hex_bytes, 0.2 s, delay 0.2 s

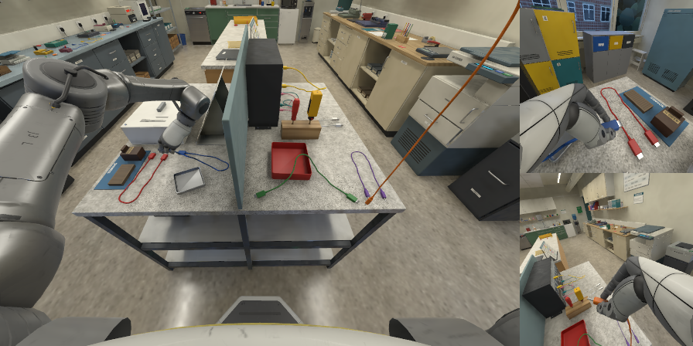R 332 -11 357, -48 74 47, 71 0 71, 2, tips 16 35 135, 18 57 136, 7 48 67, -11 47 60. L -378 451 539, -55 80 23, 27 -9 96, 4, tips 16 -37 134, 16 -67 136, 7 -48 68, -11 -46 60. Base. Head 0 48. Camera 1411, 0 74 67, 100 0 0

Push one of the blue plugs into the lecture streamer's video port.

800800800800800800FFF7F380080080080080080080080080080080098082359B6BA7D09F7FFF800800800800800800800800800800800800800800800800800
